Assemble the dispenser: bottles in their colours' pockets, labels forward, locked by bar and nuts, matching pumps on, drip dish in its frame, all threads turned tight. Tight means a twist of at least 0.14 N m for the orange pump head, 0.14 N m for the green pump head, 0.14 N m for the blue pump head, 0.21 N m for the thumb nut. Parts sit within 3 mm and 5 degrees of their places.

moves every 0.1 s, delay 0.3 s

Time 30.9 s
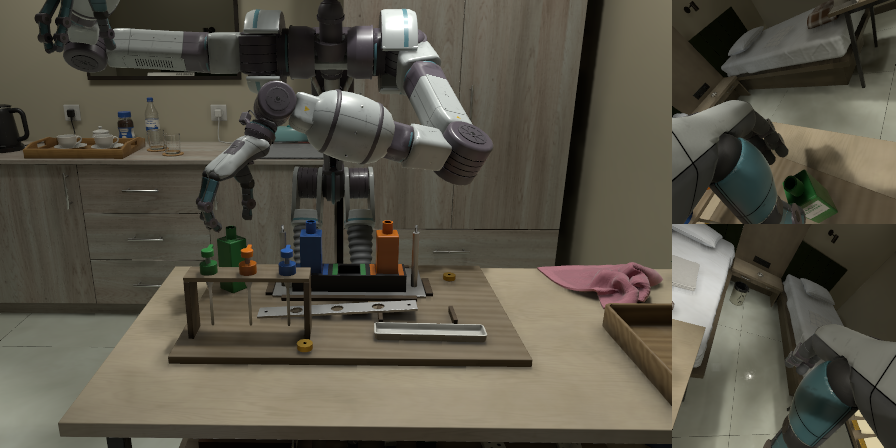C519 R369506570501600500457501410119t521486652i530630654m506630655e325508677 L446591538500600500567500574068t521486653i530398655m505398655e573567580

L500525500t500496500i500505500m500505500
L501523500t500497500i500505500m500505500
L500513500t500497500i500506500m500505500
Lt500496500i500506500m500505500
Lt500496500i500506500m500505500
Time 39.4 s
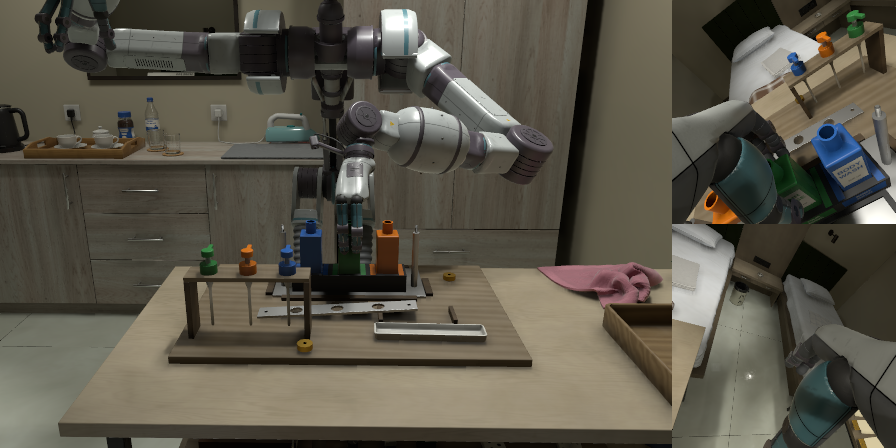C519 R369506570501600500457501410119t521486652i530630654m506630655e325508677 L508602537499600499500501600052t522479653i530406655m506406654e615571603

L489480458499501497500e478484476
L487514448499500497500i500499500e475498483
L488541449499500497500e476510490
L490552456498500497500e480515496
L493561469e485521503
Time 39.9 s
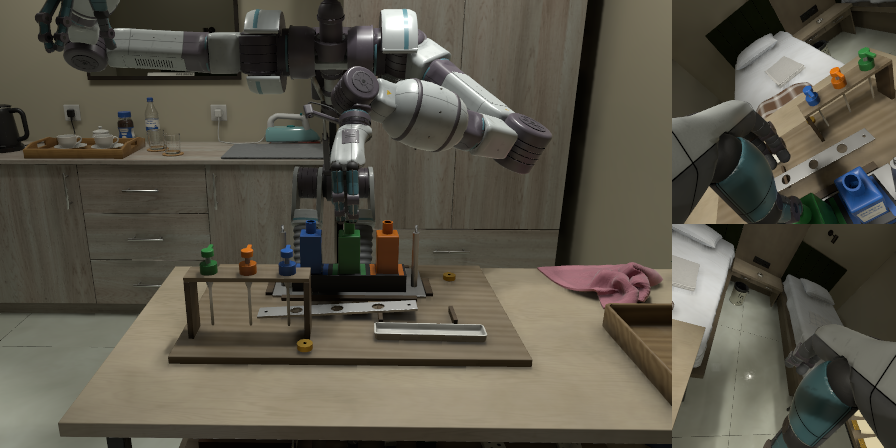C519 R369506570500600500457501410119t521486652i530630654m506630655e325508677 L504586525503600498502502600048t522476653i530408655m506408654e607563592

L495563480498501499500e489523508
L498556490e494521510
L499543497498500500500e497517510
L501524500e500510507
L501511501
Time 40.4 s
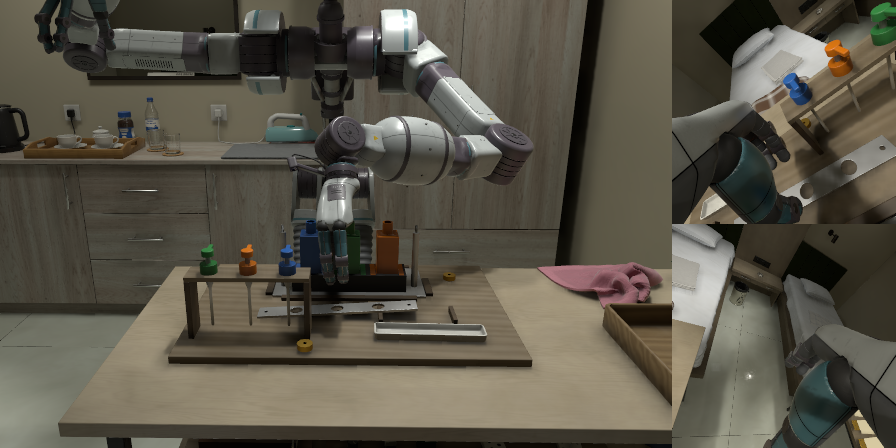C519 R369506570500600500457501410119t521486652i530630654m506630655e325508677 L500613507507600497502502600048t522477653i530408655m506408654e598572592

hold
hold
hold
L500502500
L500505500
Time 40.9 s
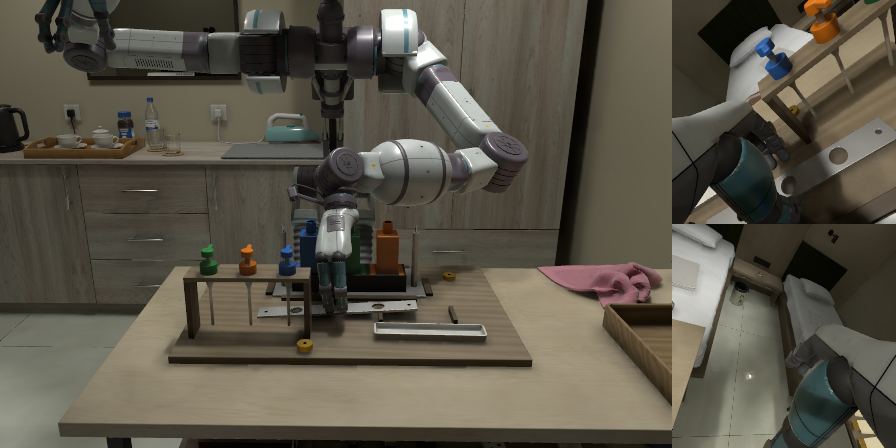C519 R369506570501600500457501410119t521486652i530630654m506630655e325508677 L500622506507600496502504600048t522477653i530408655m506408654e598575594

L500506500
L500506500
L500506500
L500507500
L500506500
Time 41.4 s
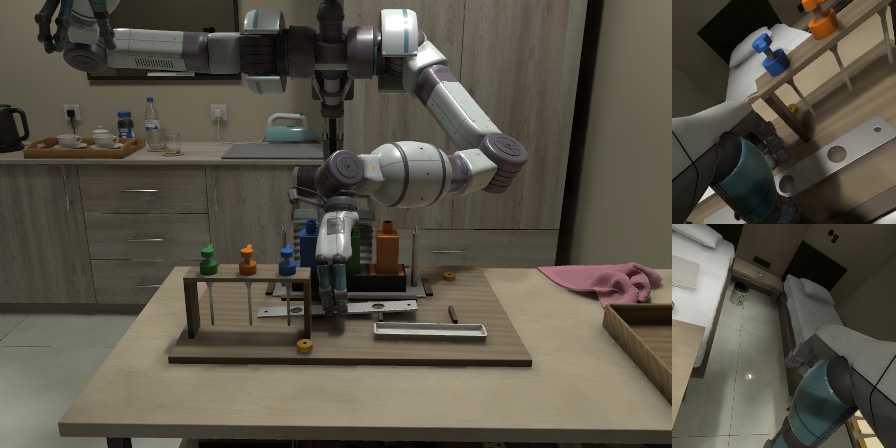C519 R369506570501600500457501410119t521486652i530630654m506630655e325508677 L500623506507600496502504600048t522477653i530408655m506408654e598576595

L500504500
L500500500
hold
hold
hold
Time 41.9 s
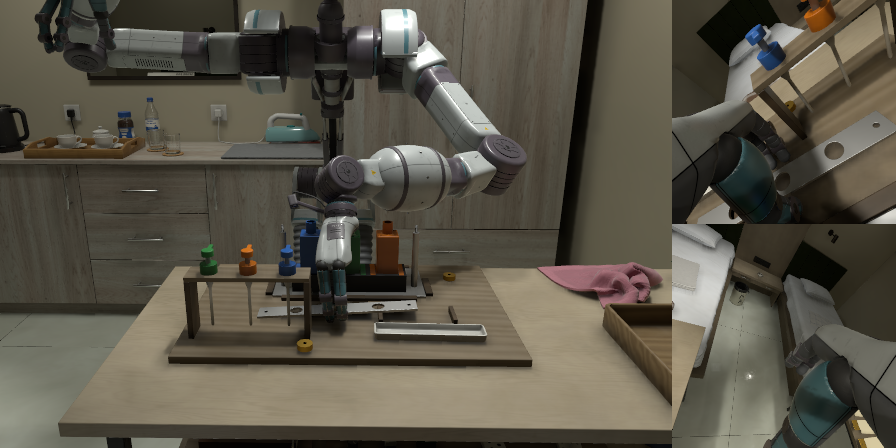C519 R369506570501600500457501410119t521486652i530630654m506630655e325508677 L500626506507600496502504600048t521476653i530408655m506408654e598577595

hold
hold
Lt500499500i500502500
Lt500496500i500505500m500504500
Lt500495500i500506500m500505500
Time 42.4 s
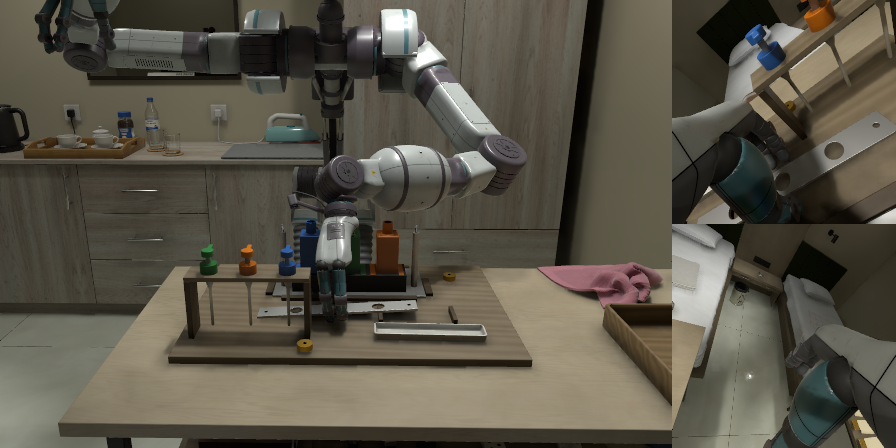C519 R369506570501600500457501410119t521486652i530630654m506630655e325508677 L500626506507600496502504600048t522477653i530408655m506408654e598577595

Li500506500m500505500
Lt500496500i500506500m500505500
Lt500496500i500506500m500505500
Li500501500m500505500
Lt500501500m500505500
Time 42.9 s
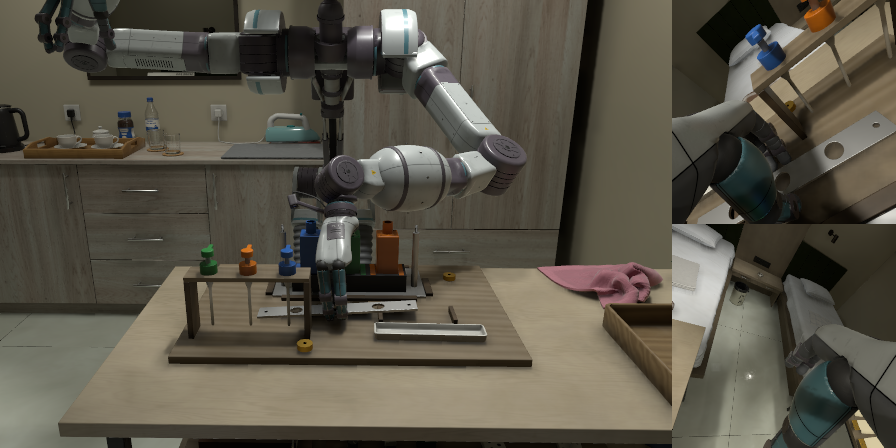C519 R369506570501600500457501410119t521486652i530630654m506630655e325508677 L500626506507600496502504600038t522472653i530415655m506413654e598577595

Lt500496500i500505499m500501500
Lt500490498i500509498m500502499
Lt501483496i499512497m500503498
Lt501483496
Lt501483496i499512497m500505498
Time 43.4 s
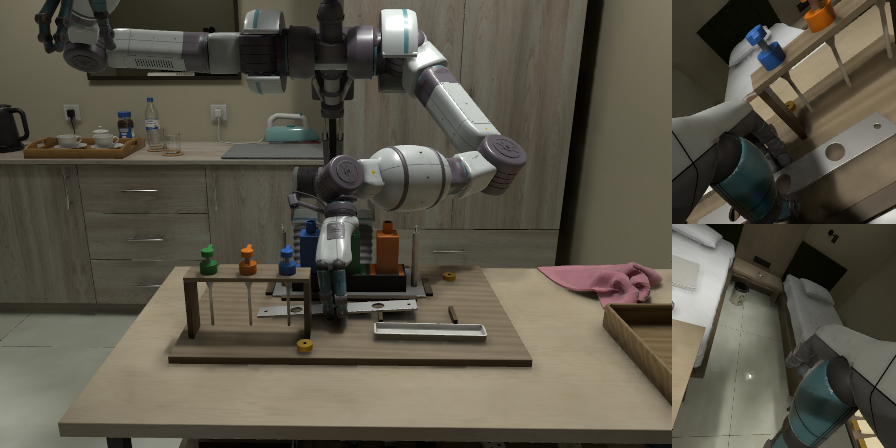C519 R369506570501600500457501410119t521486652i530630654m506630655e325508677 L500626506507600496502504600035t522473654i530417655m506417655e598577595

Li500512497
hold
hold
L500489500
L500474500
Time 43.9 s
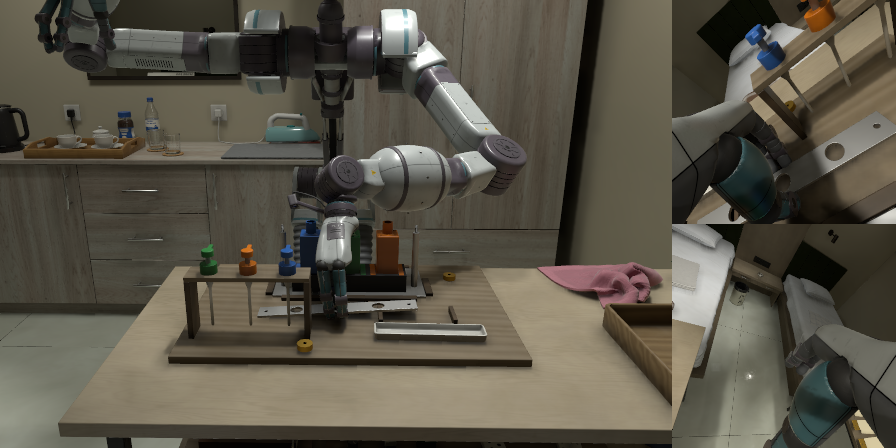C519 R369506570501600500457501410119t521486652i530630654m506630655e325508677 L500626506507600496502504600033t521471653i530418655m506417654e598577595

L500456500
L501444502e505478488
L502437509e508474489
L504438518501500501500e511476492
L506446531501500502500e515483499
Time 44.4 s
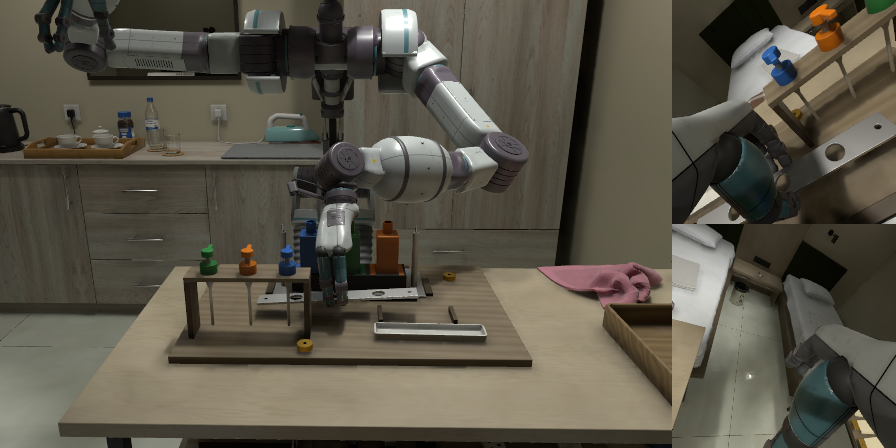C519 R369506570501600500457501410119t521486652i530630654m506630655e325508677 L500614507506600496502504600033t521471653i530418655m506417654e599571592

L509455542501500502500e520489505
L511469552501501502500e523495511
L512482557501501503500e525500516
L510501546e521507517
L506515528501500501500e513510514
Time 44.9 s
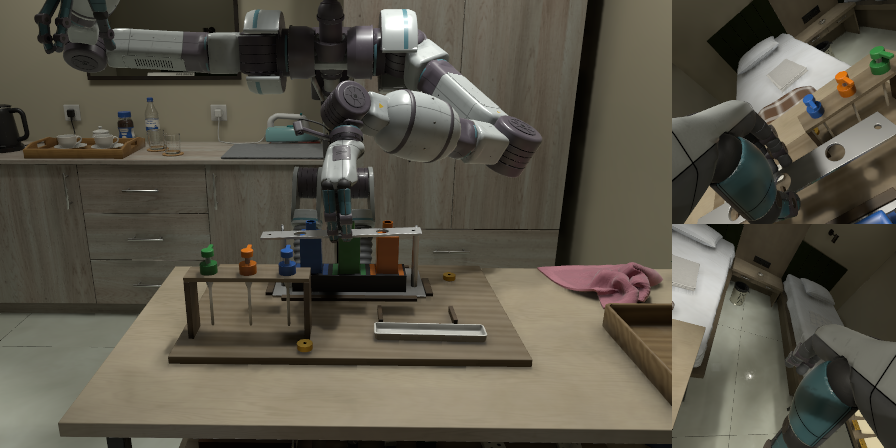C519 R369506570501600500457501410119t521486652i530630654m506630655e325508678 L503586521503600495502505600033t521471653i530418655m506417654e608563593

L502518512e505508509
L500510504e501504503
hold
hold
L500499500
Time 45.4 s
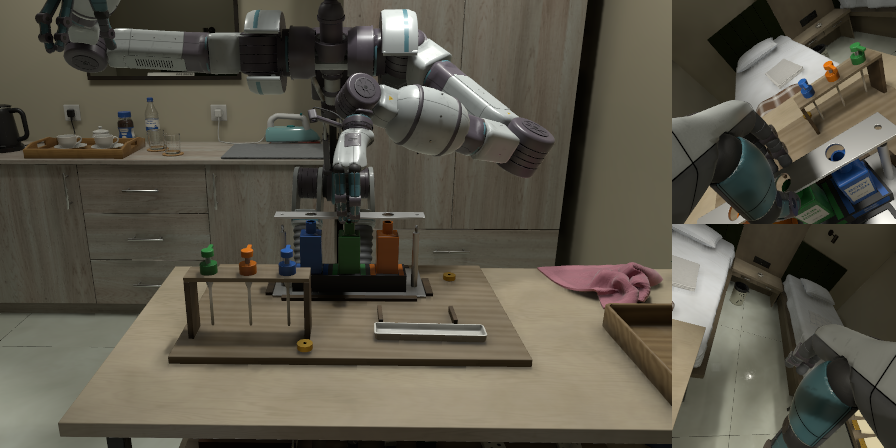C519 R369506570501600500457501410119t521486652i530630654m506630655e325508677 L507588537501600495503505600033t521471653i530418655m506417654e614567599

L500501500501499500500
L500504500
L500506500500499500500
L499506500
L500506500
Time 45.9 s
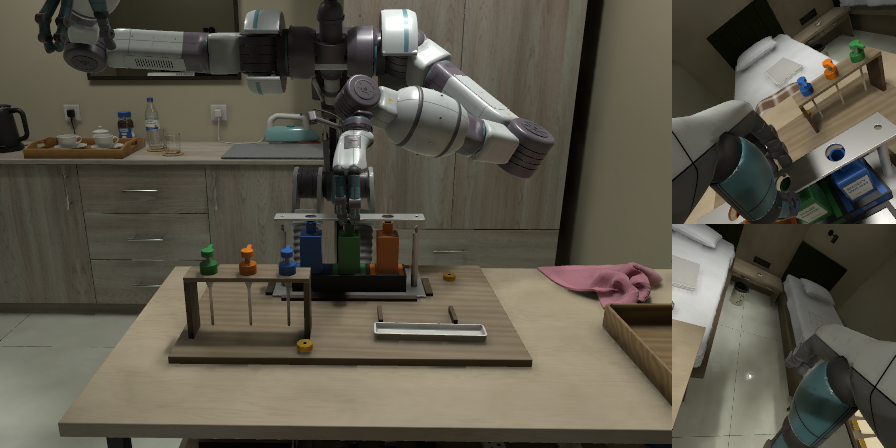C519 R369506570501600500457501410119t521486652i530630654m506630655e325508677 L507589537501600497502503600033t521471653i530418655m506417654e614567599

L500504500
hold
hold
hold
hold
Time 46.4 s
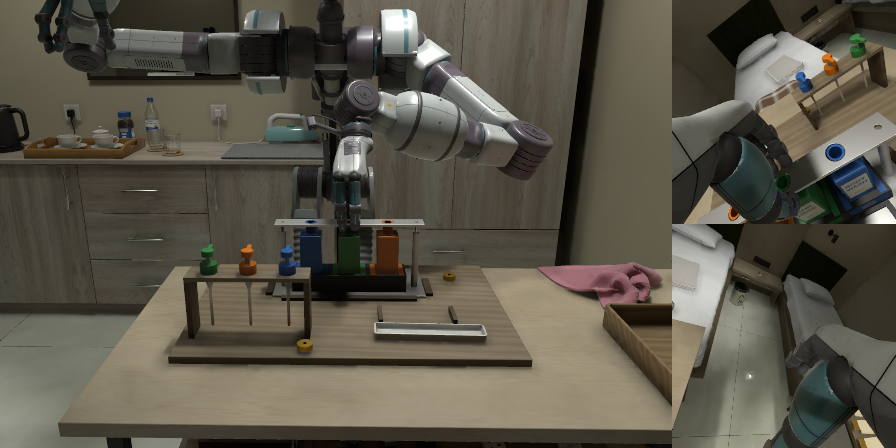C519 R369506570501600500457501410119t521486652i530630654m506630655e325508677 L507592537501600496501504600033t521471653i530418655m506417654e614569600

L500499500500500501500
L500501500
L500504500
L500505500
L500505500
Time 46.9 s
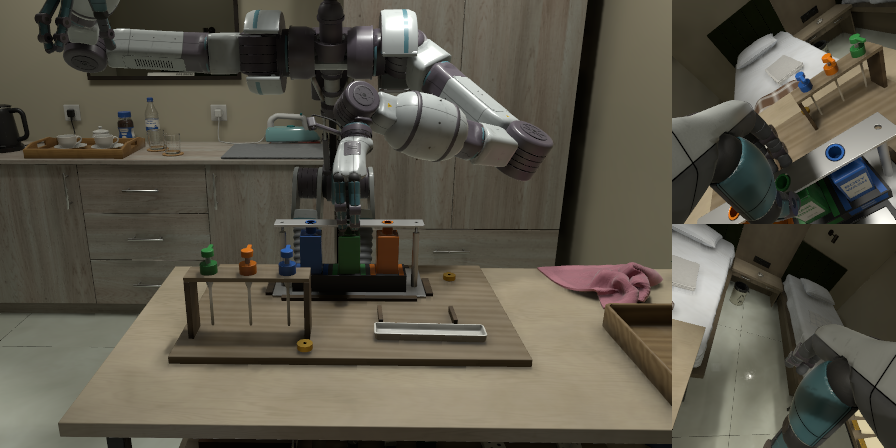C519 R369506570501600500457501410119t521486652i530630654m506630655e325508677 L507592537500600496501504600033t521471653i530418655m506417654e614569600

L500505500
L500506501
L500506501
L500506501
L500505500
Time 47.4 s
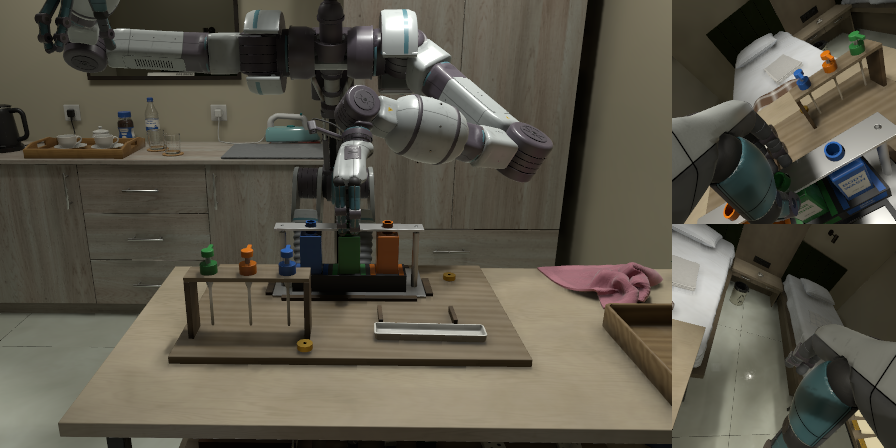C519 R369506570501600500457501410119t521486652i530630654m506630655e325508677 L507594537500600496501504600033t521471653i530418655m506417654e614570601

L500499500
L500499500
hold
hold
hold
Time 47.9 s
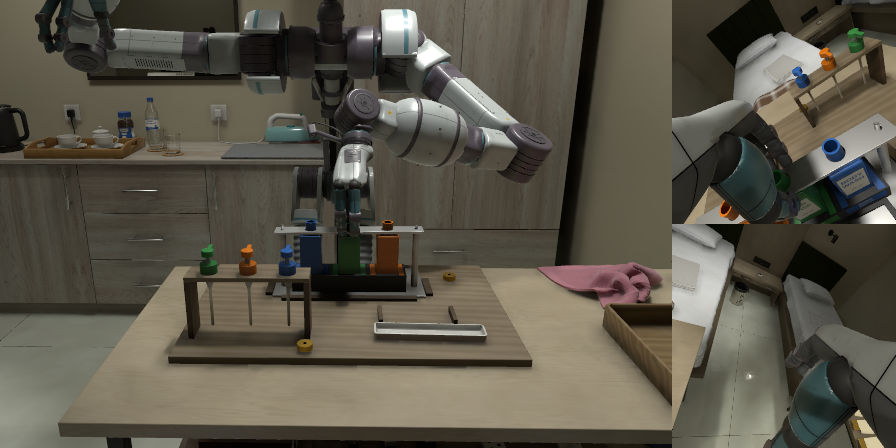C519 R369506570501600500457501410119t521486652i530630654m506630655e325508677 L507595537500600496501504600033t521471653i530418655m506417654e614571601

hold
L500500500t503484497i500510498m500504500
Lt502492500i500500501m500499501
Lt501510503i501482504m501485503
Lt500528502i502466502m501475503
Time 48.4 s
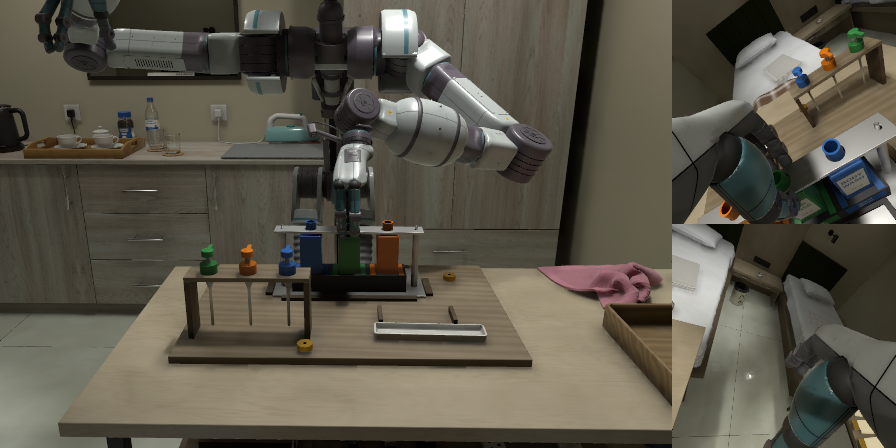C519 R369506570501600500457501410119t521486652i530630654m506630655e325508677 L507595537500600496501504600033t521471653i530418655m506417654e614571601

Lt499536499i503459497m503458499
Lt500533496
Lt500520496i502485496m502479497
Lm501492499
Lt500504499
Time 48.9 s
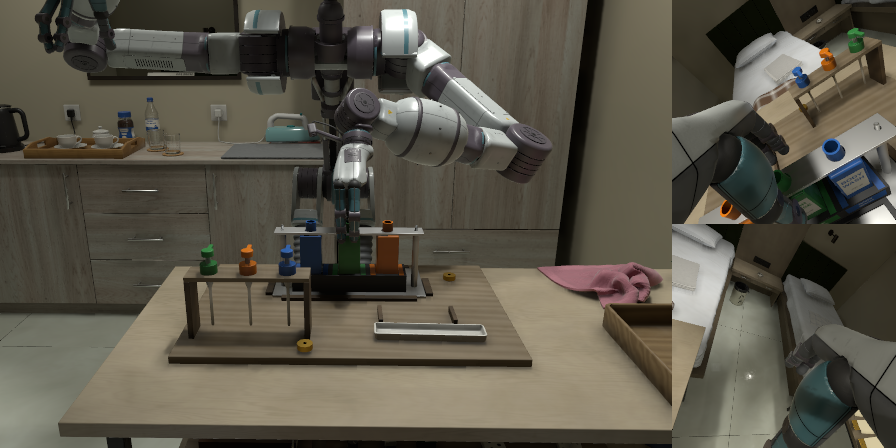C519 R369506570501600500457501410119t521486652i530630654m506630655e325508677 L507595537500600496501504600096t521499655i532381657m507383657e614571601

hold
hold
hold
hold
hold
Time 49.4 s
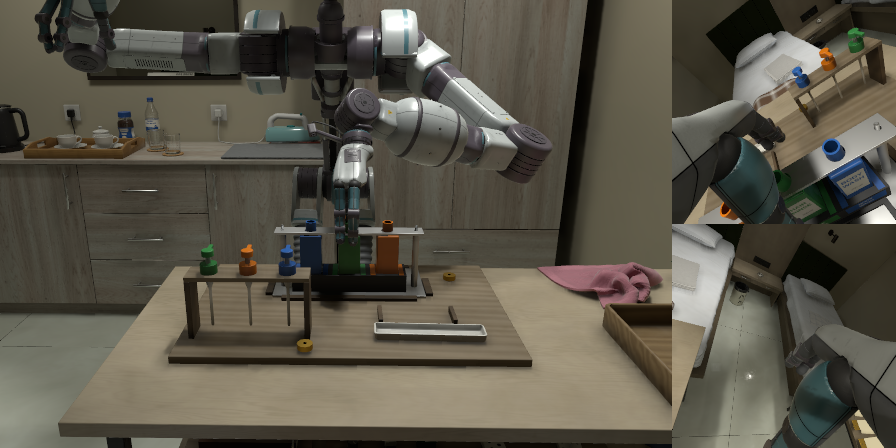C519 R369506570501600500457501410119t521486652i530630654m506630655e325508677 L507595537500600496501504600119t521513652i534371654m509370655e614571601

hold
hold
hold
hold
hold
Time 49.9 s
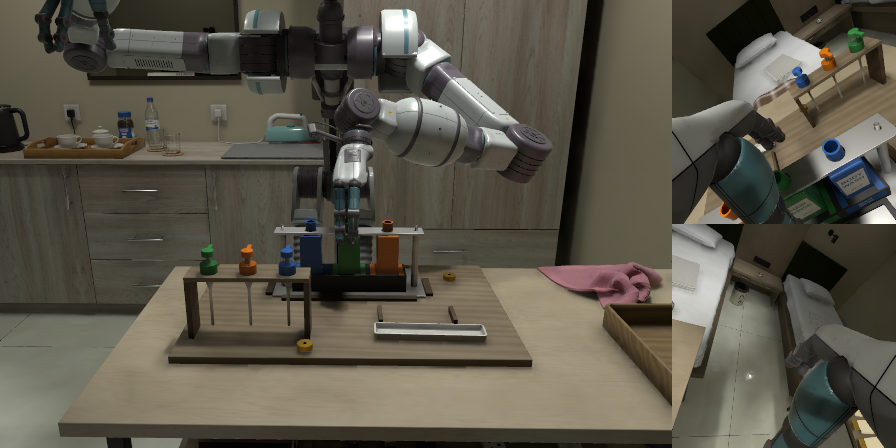C519 R369506570501600500457501410119t521486652i530630654m506630655e325508677 L507595537500600496501504600119t521513652i534370654m509370655e614571601

hold
hold
hold
hold
hold
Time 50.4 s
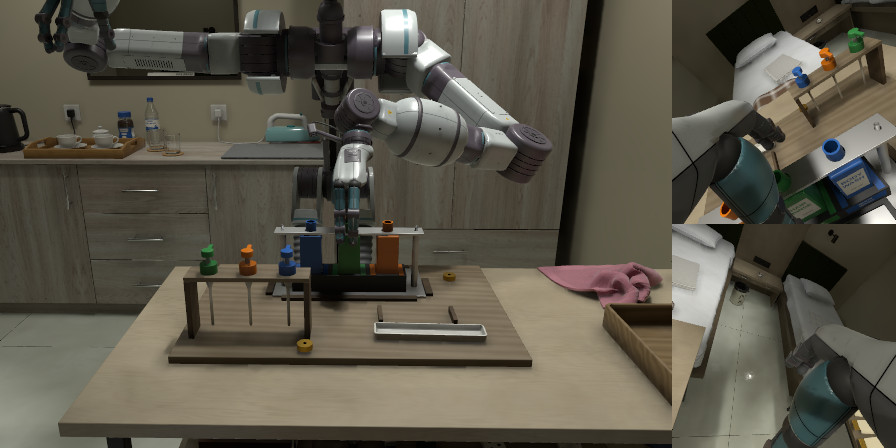C519 R369506570501600500457501410119t521486652i530630654m506630655e325508677 L507595537500600496501504600119t521513652i534370654m509370655e614571601

hold
hold
hold
hold
hold
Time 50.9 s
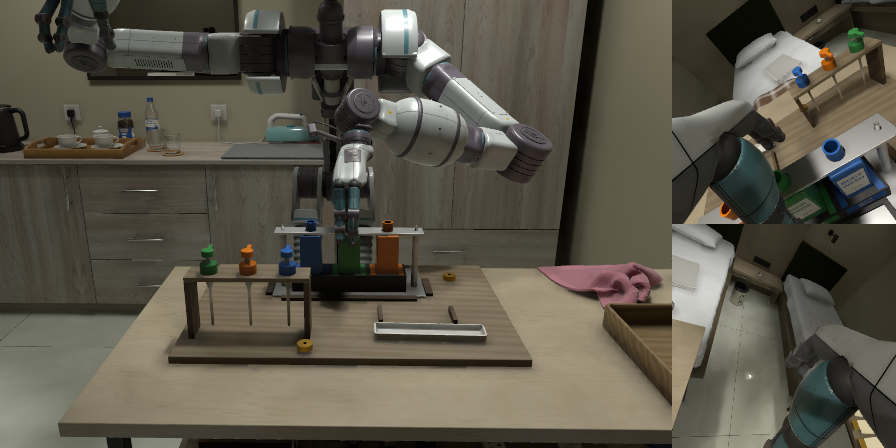C519 R369506570501600500457501410119t521486652i530630654m506630655e325508677 L507595537500600496501504600119t521513652i534370654m509370655e614571601

hold
hold
hold
hold
hold
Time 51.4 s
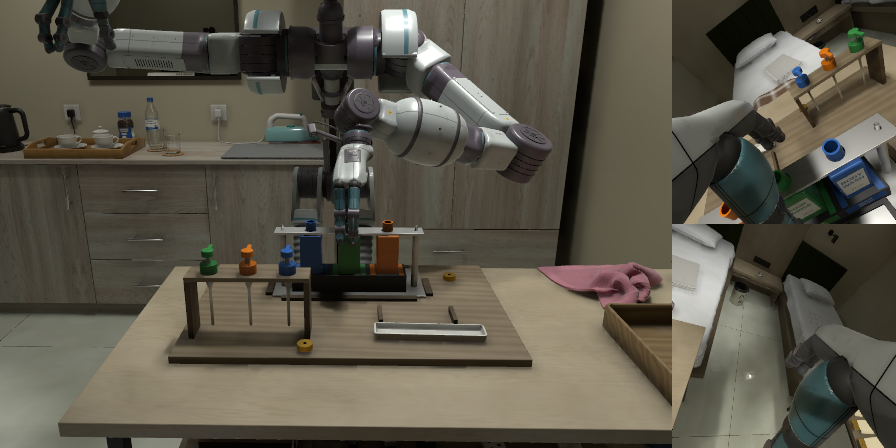C519 R369506570501600500457501410119t521486652i530630654m506630655e325508677 L507595537500600496501504600119t521513652i534370654m509370655e614571601

hold
hold
hold
hold
hold
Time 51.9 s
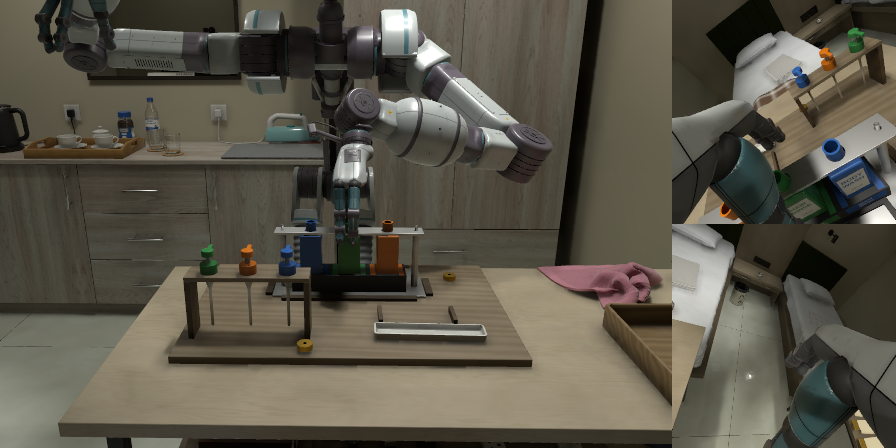C519 R369506570501600500457501410119t521486652i530630654m506630655e325508677 L507595537500600496501504600119t521513652i534370654m509370655e614571601

hold
hold
hold
hold
hold
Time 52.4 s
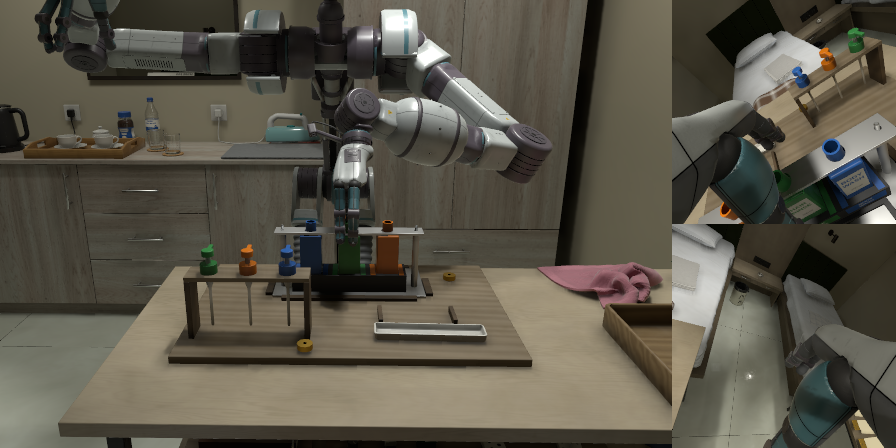C519 R369506570501600500457501410119t521486652i530630654m506630655e325508677 L507595537500600496501504600119t521513652i534370654m509370655e614571601

hold
hold
hold
hold
hold
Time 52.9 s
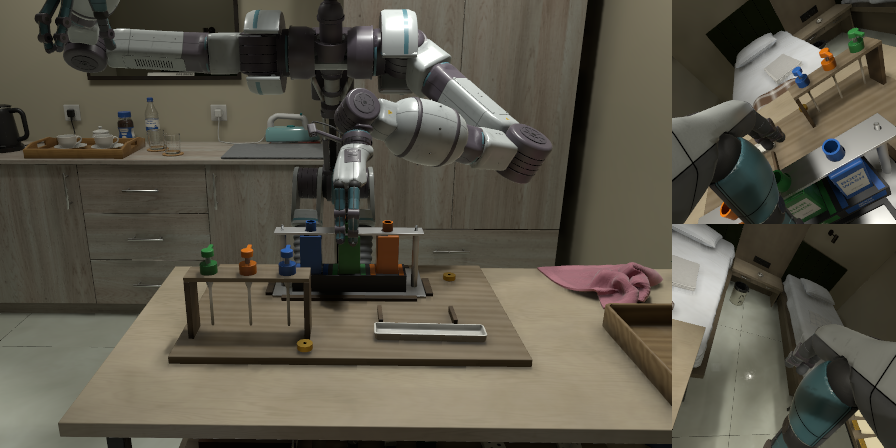C519 R369506570501600500457501410119t521486652i530630654m506630655e325508677 L507595537500600496501504600119t521513652i534370654m509370655e614571601

hold
hold
hold
hold
hold
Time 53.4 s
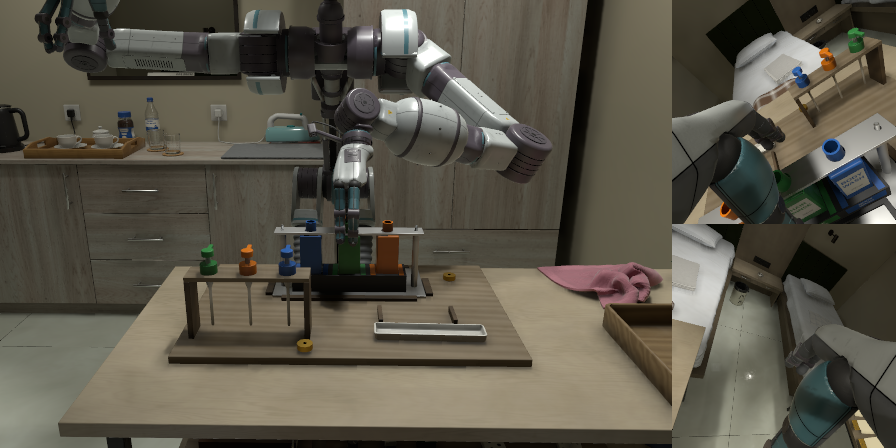C519 R369506570501600500457501410119t521486652i530630654m506630655e325508677 L507595537500600496501504600119t521513652i534370654m509370655e614571601

hold
hold
hold
hold
hold
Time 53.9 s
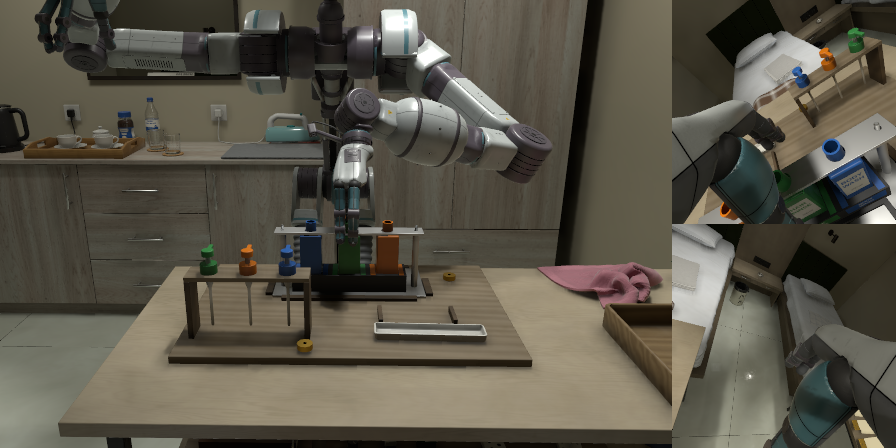C519 R369506570501600500457501410119t521486652i530630654m506630655e325508677 L507595537500600496501504600119t521513652i534370654m509370655e614571601

hold
hold
hold
hold
hold
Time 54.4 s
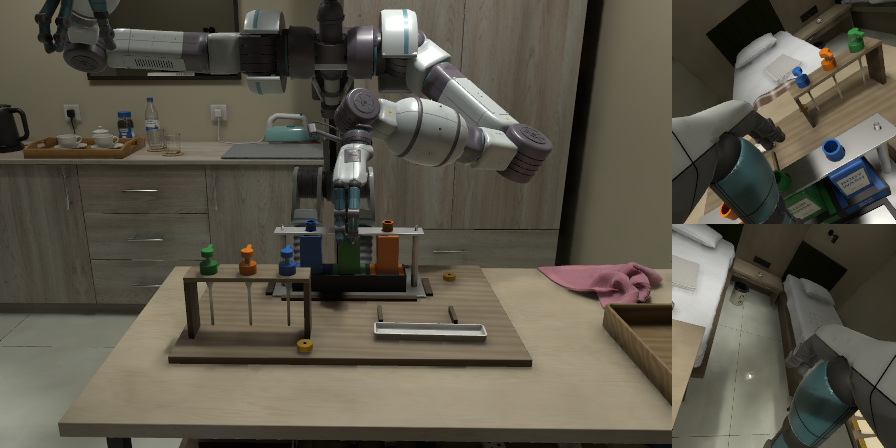C519 R369506570501600500457501410119t521486652i530630654m506630655e325508677 L507595537500600496501504600119t521513652i534370654m509370655e614571601

hold
hold
hold
hold
hold
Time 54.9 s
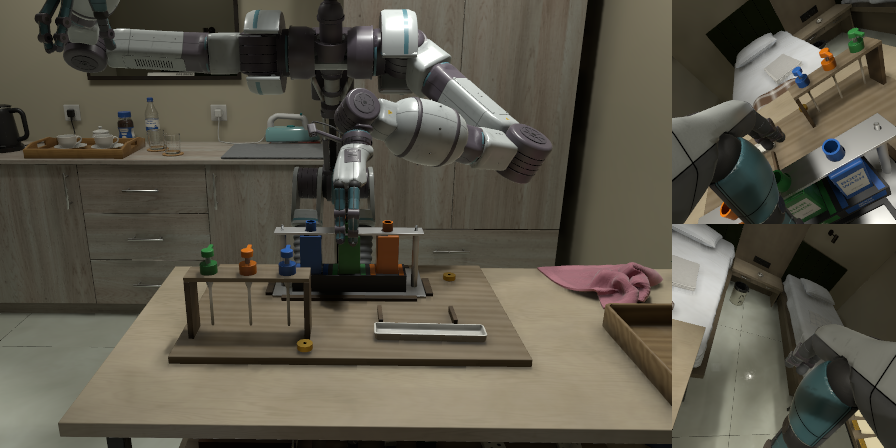C519 R369506570501600500457501410119t521486652i530630654m506630655e325508677 L507595537500600496501504600119t521513652i534370654m509370655e614571601

hold
hold
L508489502t500493502i500502501m500502500
L518479503t500489502i500506501m500506500
L537476506501500500500t500487501i500509500m500509499
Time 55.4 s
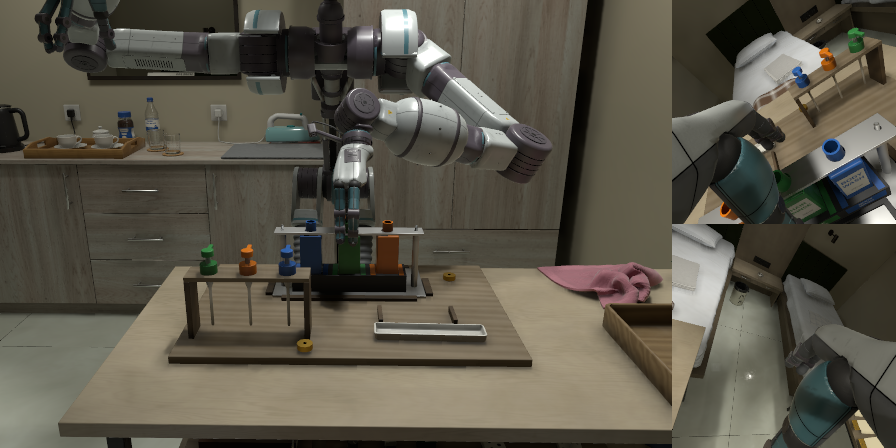C519 R369506570501600500457501410119t521486652i530630654m506630655e325508677 L507595537500600496501504600119t521513652i534370654m509370655e614571601

L552482510t500488500i500510500m500510499e544480527
L562486512501500500500t500490500i500509500m500511500e553476537
L564488512502500500500t500490500i500510500m500511500e553474542
L564492512t500490500i500511500m500511500e550474547
L562497511t500489500i500511500m500511500e548472551
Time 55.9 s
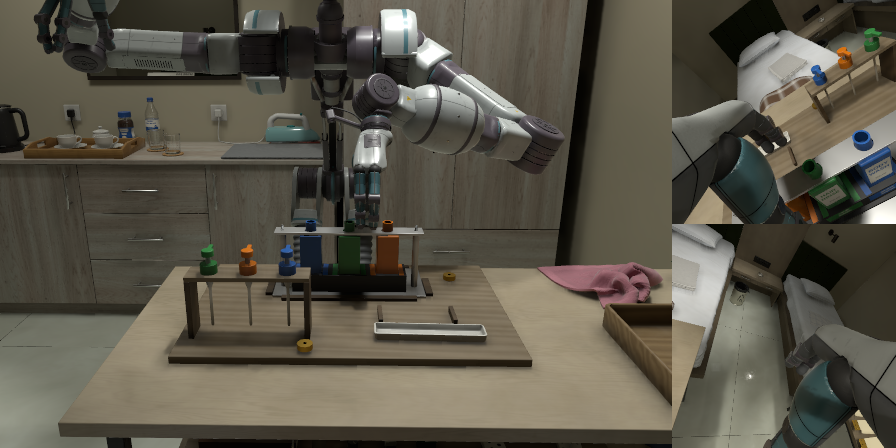C519 R368506570501600500457501410119t521486652i530630654m506630655e325508677 L523587540500600497501503600097t522498653i534382655m509380654e631562611

L559510512501500500500t500490500i500511500m500511500
L555523511502500500500t500491500i500511500m500511500
L541540508t500492500i500511500m500511500
L525554504t500492500i500511500m500511500
L510562502t500492500i500505500m500510500
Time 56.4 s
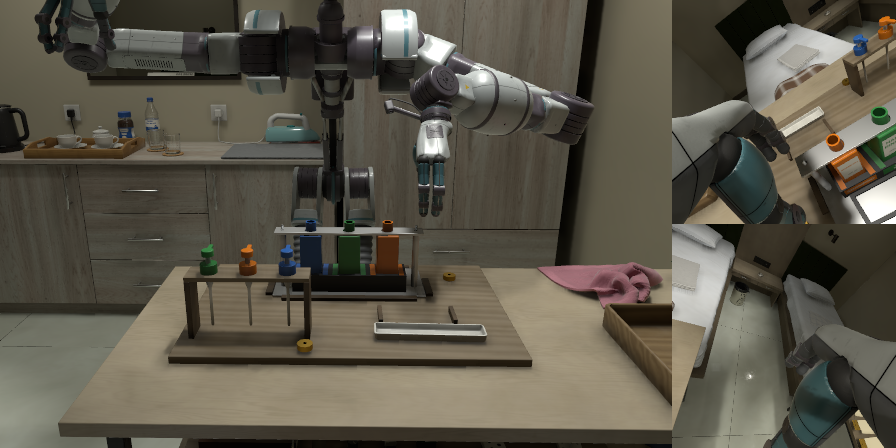C519 R369506570501600500457501410119t521486652i530630654m506630655e325509677 L555587547500600499502501600065t522483654i534398655m509397654e654549638

L502561500t500498500i500505500m500505500e497516508
L499551500t500497500i500503500m500503500
L500537501
L500519501t500493498i500504499m500504499
L500507500t500499500i500501500m501500500
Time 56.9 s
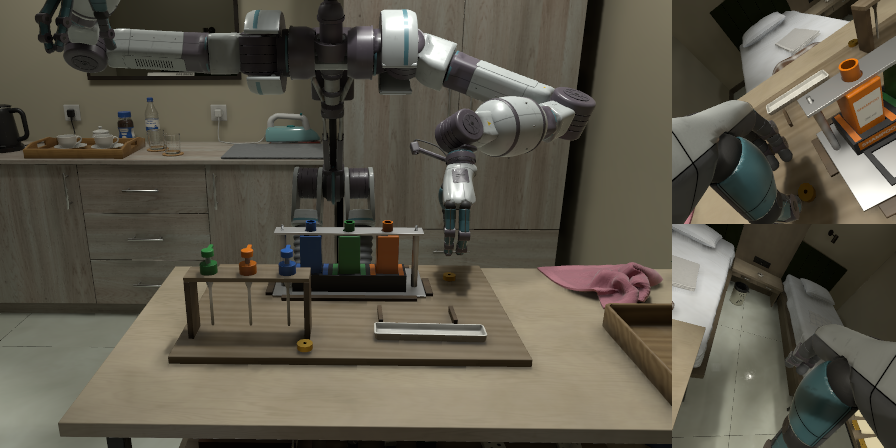C519 R369506570501600500457501410119t521486652i530630654m506630655e325508677 L564615548500600501502499600042t521474654i534410655m509411654e656554646

hold
Lm500499501
L500500500t500501500i500499500
L500502500
L500504499
